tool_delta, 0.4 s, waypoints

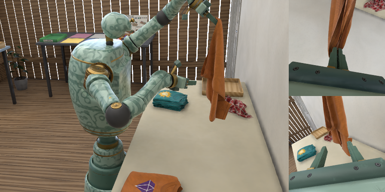R 197 519 1361, 69 29 66, 69 0 -72, 56. L 341 269 1502, 74 67 -7, 9 0 100, 3. Base. Camera 919, -1 40 92, 100 3 0

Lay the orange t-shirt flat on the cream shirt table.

R507494507497500501500 L496500504492500494497 B500500500
